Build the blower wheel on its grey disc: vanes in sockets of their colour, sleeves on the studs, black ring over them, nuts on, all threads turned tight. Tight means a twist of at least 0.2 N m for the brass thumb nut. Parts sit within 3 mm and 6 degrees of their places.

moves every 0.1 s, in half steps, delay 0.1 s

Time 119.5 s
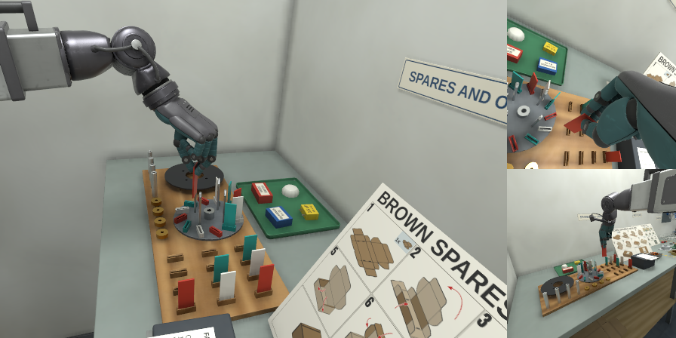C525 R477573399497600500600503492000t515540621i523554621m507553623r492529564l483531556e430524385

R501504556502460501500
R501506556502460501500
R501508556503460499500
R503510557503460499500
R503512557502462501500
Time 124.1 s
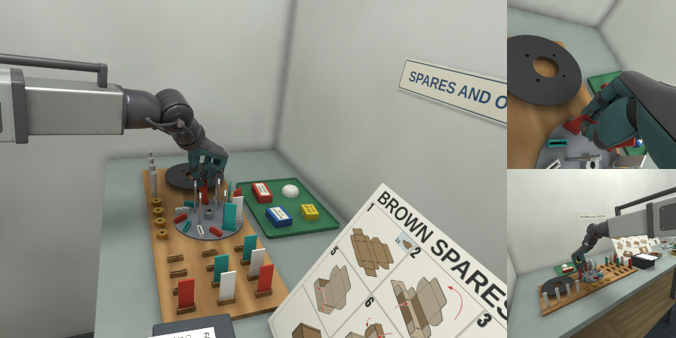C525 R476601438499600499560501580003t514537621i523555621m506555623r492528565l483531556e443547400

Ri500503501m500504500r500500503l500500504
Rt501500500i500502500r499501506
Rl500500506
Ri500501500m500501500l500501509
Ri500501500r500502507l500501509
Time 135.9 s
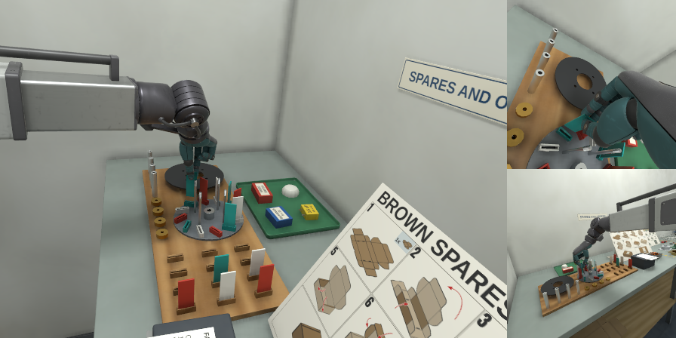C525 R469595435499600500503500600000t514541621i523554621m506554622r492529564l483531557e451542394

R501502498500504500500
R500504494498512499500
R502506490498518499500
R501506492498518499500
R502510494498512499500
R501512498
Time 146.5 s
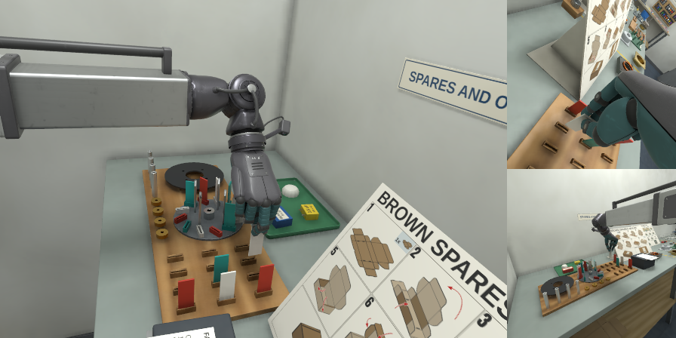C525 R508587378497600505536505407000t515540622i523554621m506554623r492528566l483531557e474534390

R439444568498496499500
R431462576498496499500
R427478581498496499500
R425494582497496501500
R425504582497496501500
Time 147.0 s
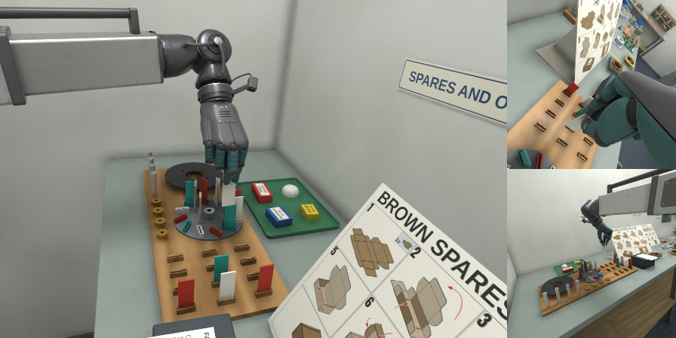C525 R494573393498600503539503408000t515540622i523554621m506554623r492529565l483531557e457523405

R425514580498496499500
R427524581500496500500
R434540575500496500500
R445556562500496500500
R459566544499496502500
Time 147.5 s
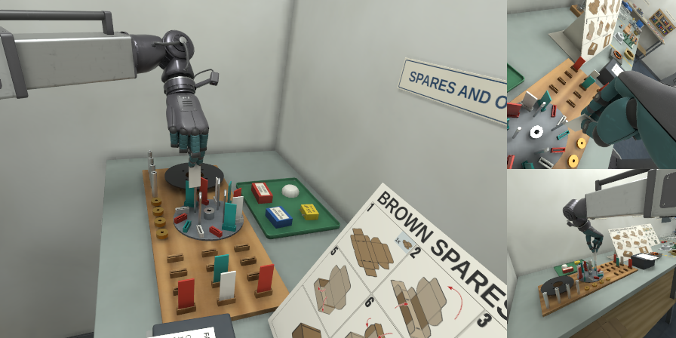C525 R473578416500600500543500410000t515540622i523554621m506554623r492529565l483531557e439528422

R476566527
R490560513500498500500
R499546504
R500528500
R501512498
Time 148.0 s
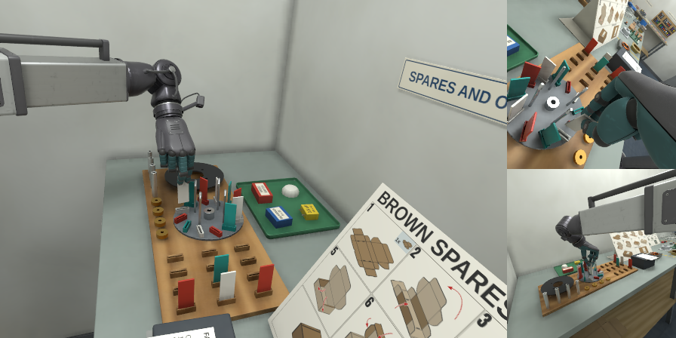C525 R466593423500600499545499411000t515540622i523554621m506554623r492529565l483531557e433541428

hold
hold
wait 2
R503500497
hold
hold
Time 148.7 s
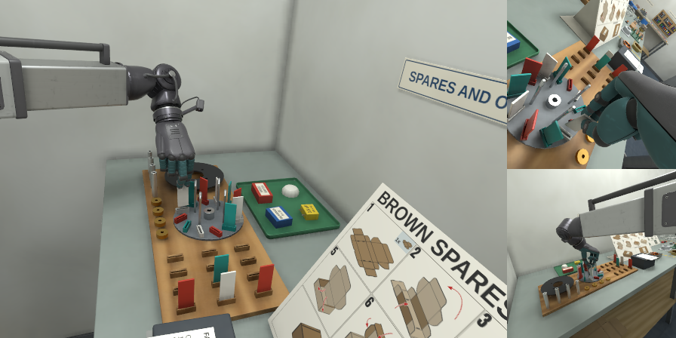C525 R466595423500600500545500411000t515540622i523554621m506554623r492529565l483531557e433542428

hold
R502500501501504503500
R500504504503510503500
R500506506505514504500t501512495m499493496r499500498
R498508506505514504500
R501510503
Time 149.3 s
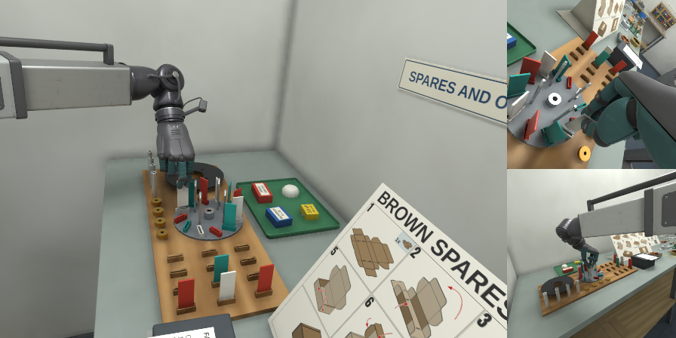C525 R466595424498600501540502408000t515540622i523554621m506554623r492529565l483531557e435542429

R502512501502504501500
R500512500500502500500
R501512498
R503512499
R503500499m500495498
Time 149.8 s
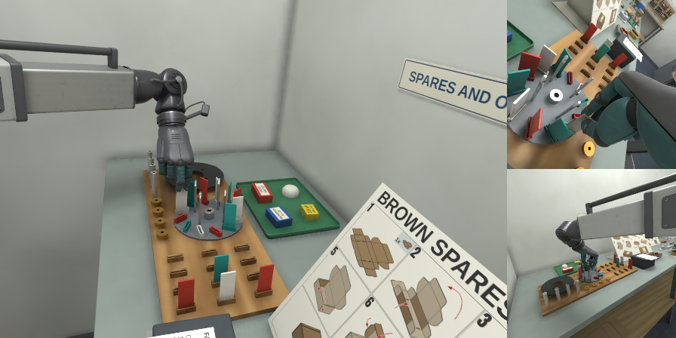C525 R466598425498600503536503407000t514540622i523554621m505553622r492528564l483531557e436544430

hold
hold
hold
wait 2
R501494498
R501486498
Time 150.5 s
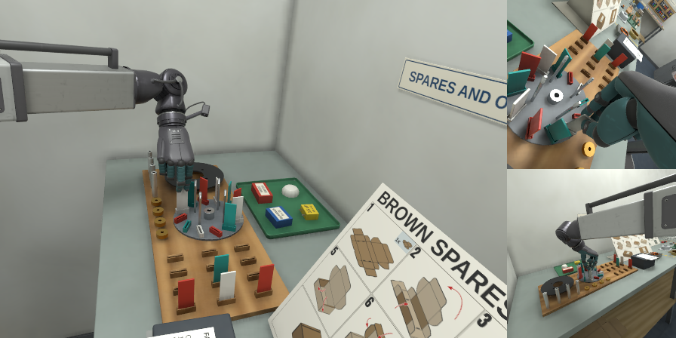C525 R466598425497600503536503407000t514540622i523553621m505554622r492528564l483531557e437544430

R505482493
R506484490
R504490491
hold
R503500499
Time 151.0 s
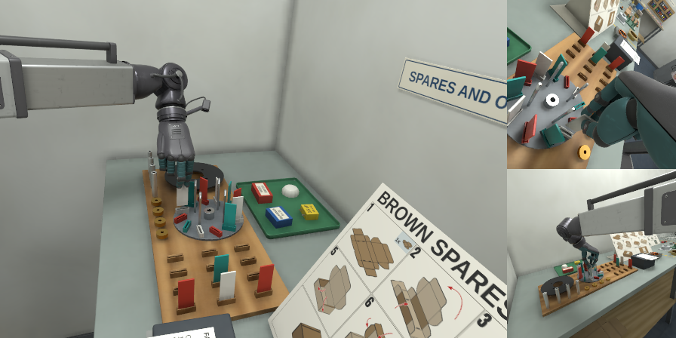C525 R466595423497600503536503407000t514540622i523553621m505554622r492528564l483531557e437541428

hold
hold
hold
R500502500
R499504504501500498500
R499506508
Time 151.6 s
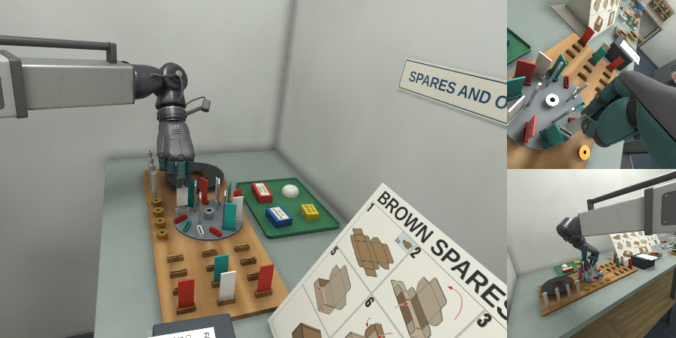C525 R466595423497600503536503407000t514540622i523553621m505554622r492528564l483531557e437541428

R500508506
R501510503
R502510501t500512496i500496499m500494497
R503510499
R501510498
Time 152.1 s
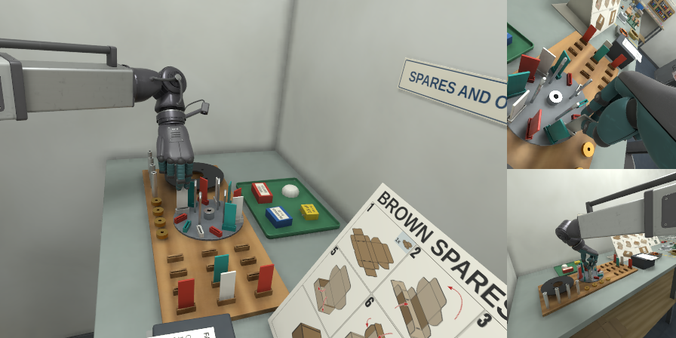C525 R466597425498600503536503407000t514540622i524553621m505554622r492528564l483531557e436543430

R501510498
R503510499
R503510499
R503510499
R501510498
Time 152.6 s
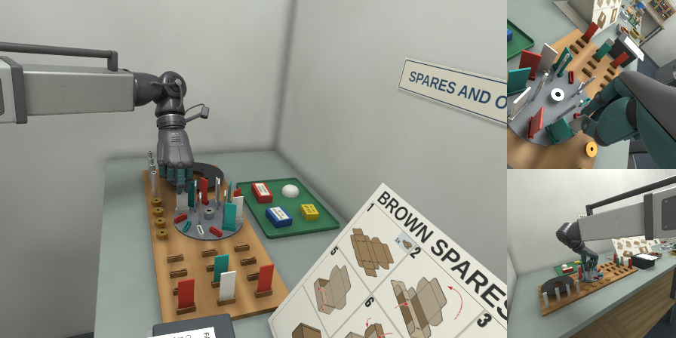C525 R466600424498600503536503407000t514540622i524553621m505554622r492528564l483531557e436545430

R501508498
hold
R503500499
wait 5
Rt501510496
Rt500504499i500499500m500498499r500500499
Rt500499500i500501500m500501500r500500501
Rr499500500
Rt500499500i500501500m500501500r500500499
Rm500501500r500500499
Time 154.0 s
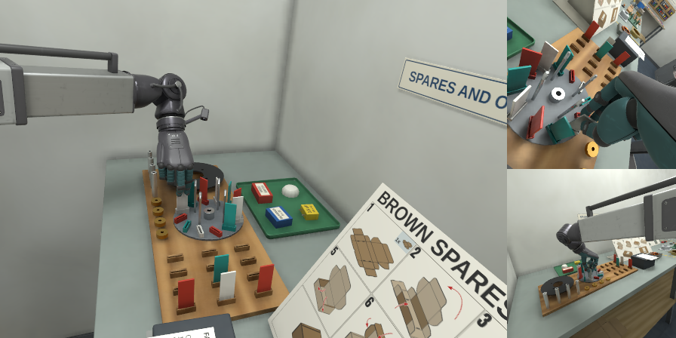C525 R466601424498600503536503407002t514538622i524555621m505556623r492528565l483531557e436546429

Rt500498500i500502501m500502500
Rt500495500i500504501m500504500
Rt500496500m500503500r500500501l500500501
Rt501498500i500504501r500501506l500500502
Rl500500509
Rm501501500r499502509l500501507
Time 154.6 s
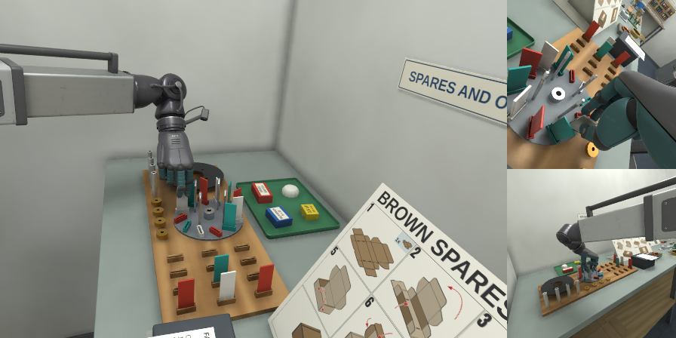C525 R466601424498600503536503407010t514534622i524560622m506559623r492529568l483531558e436547430

Rt500501500r499501504l500500505
Rr500501503l500500502
Rr500501503l500501502
Rl500501502
Rr500501503l500501505
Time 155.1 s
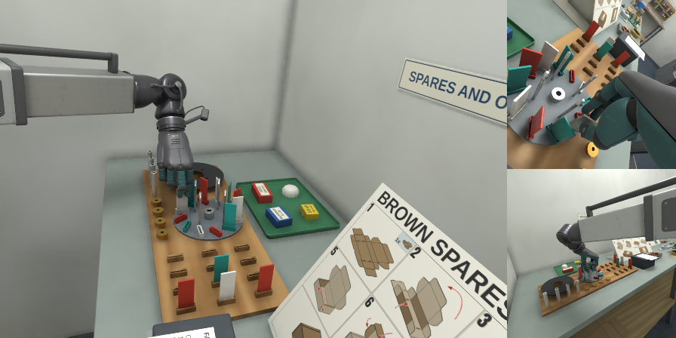C525 R466601424498600503536503407010t515535622i524561623m506560623r492531576l482531566e436547430

hold
hold
hold
hold
R501480498
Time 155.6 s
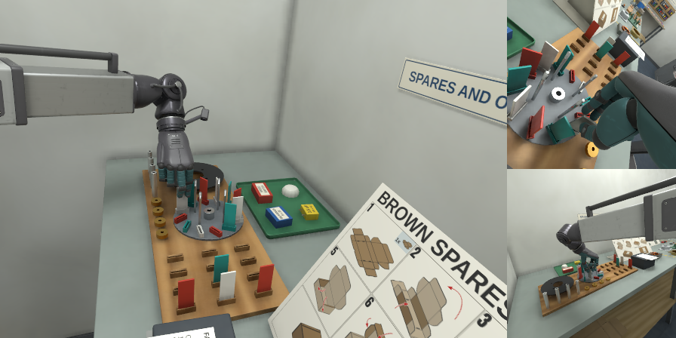C525 R466601424498600503536503407010t515535622i524561623m506560623r492532579l482532570e436547430

R503460493
R509452467
R516456438
R520470411
R523482397
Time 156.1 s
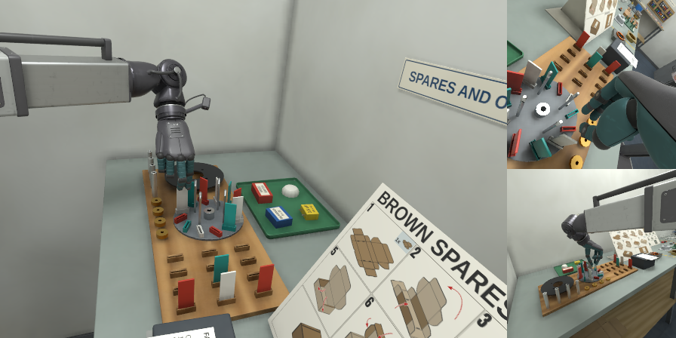C525 R468591416498600503536504407010t515535622i524561623m506560623r492532579l482532570e437539424

R525490392
R525494392500502500500
R526498392
R526502392
R526504392500500500500
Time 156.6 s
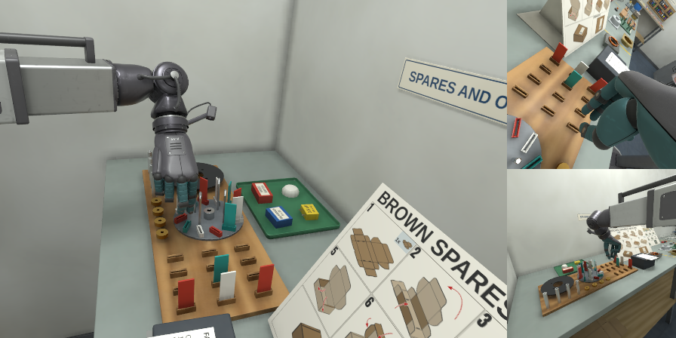C525 R474589388498600504535505407010t515535622i524561623m507560623r492532579l482532570e441536399

R525506394
R523508397
R523512404500500500500
R519516419
R515520435
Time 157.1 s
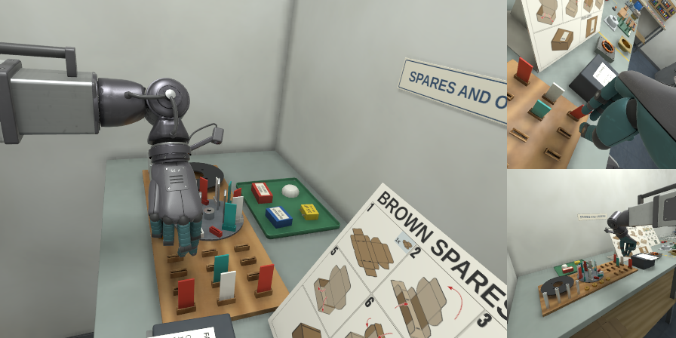C525 R480591361497600505535506407010t515535622i524561623m507560623r492532579l482532570e444538376

R510524459
R506526479
R505516493500502500500
R503506499
hold
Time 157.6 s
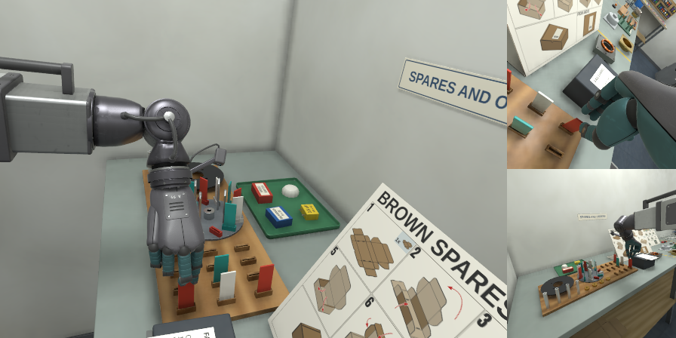C525 R481596354497600505535506406010t515535622i524561623m507560623r492532579l482532570e446542367

hold
hold
R502500501
hold
R501500503
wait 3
R502514501
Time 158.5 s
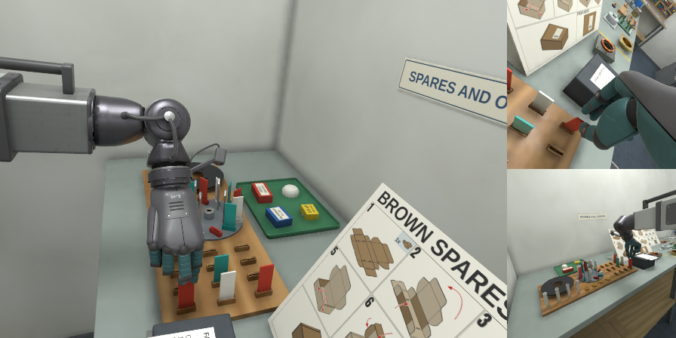C525 R481596354497600505535506406010t515535622i524561623m507560623r492532579l482532570e446542368

R502528501497498501500
R500530500
R500522500
R500512500
R502506501
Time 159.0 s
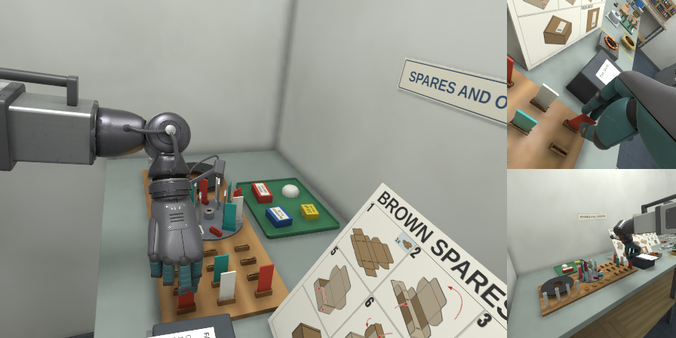C525 R481602354497600504535505407010t515535622i524561623m507560623r492532579l482532570e446546368

hold
Rt500503499i500498499m500499500
Rt500506500i500495499m500496501
Ri500498500
Rt500504500i500501500m500495500
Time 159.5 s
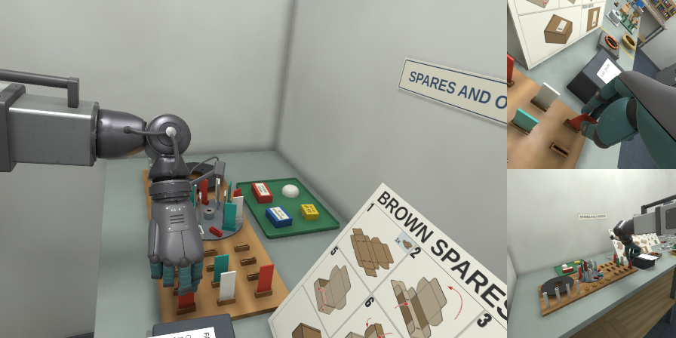C525 R481602354497600504535505407004t515539622i524557622m507558623r492532579l482532570e446547368

Rt500504500i500499500m500494500
Rt500500499i500495499m500498500
Rm500499499
Rt501503499i499499500m499496499
Rt501510497i499499500m499494498r500499498l500500499
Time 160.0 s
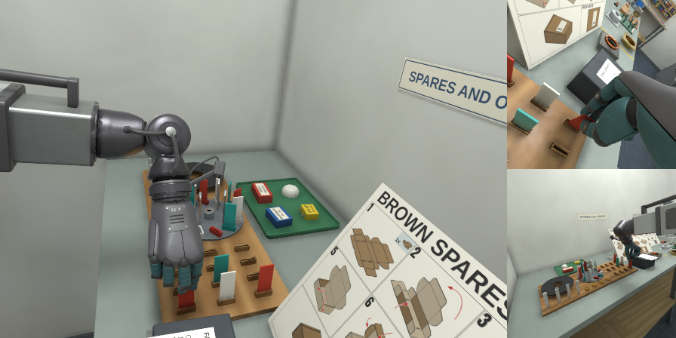C525 R481602354497600504535505407001t515539622i524555621m507555624r492532579l482532570e446547368

Rt502515495i499497499m499492497r500499496l501499497
Rt502517493i499495498m499491495l501499496
Ri499494498r500499496l502499496
Rt502515493r500499496l502500496
Rt502514494r500499496l501500496
